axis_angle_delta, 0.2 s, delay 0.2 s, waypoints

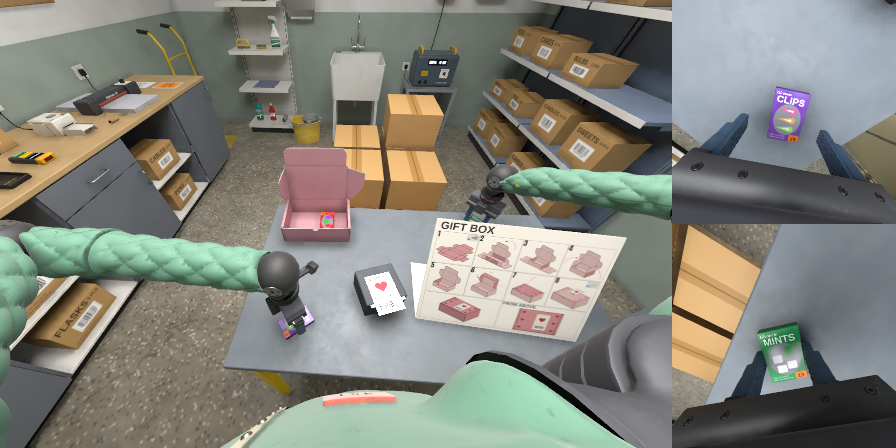R 609 -690 16, 0 0 -100, -91 -42 0, 49. L 398 36 60, 0 0 -100, -94 -33 -1, 95. Base. Head -13 47. Camera 138 -24 674, 66 -16 -74, -23 -97 0

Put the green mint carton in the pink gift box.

right position: 0.0 0.4 5.9; rotation: -0.22 0.12 -0.97 0.8; gripper: 4.7
left position: 0.0 0.0 0.0; rotation: -0.28 0.39 0.88 0.7
base: 0.0 0.0 0.0
head: 0.4 -0.3
